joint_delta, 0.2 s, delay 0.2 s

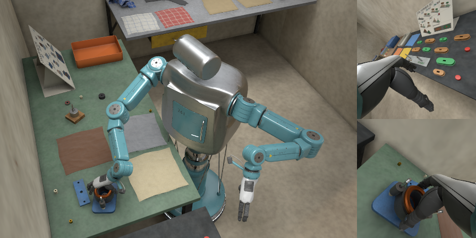R joints 76 10 -88 60 38 -94 106, 598 -161 67, -5 -6 -100, 59 -81 2, 96, tips 15 -13 123, 21 106 124, 4 107 125. L joints 119 93 -101 131 64 -85 65, 400 430 282, 0 0 -100, -88 -47 0, 96, tips 15 12 123, 21 -106 124, 4 -106 125. Torso joints 343. Base. Camera 1127 581 1512, -57 -37 -73, -57 82 3

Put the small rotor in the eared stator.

R524515517539510461492499t500500500i500500500m500500500 B500500500
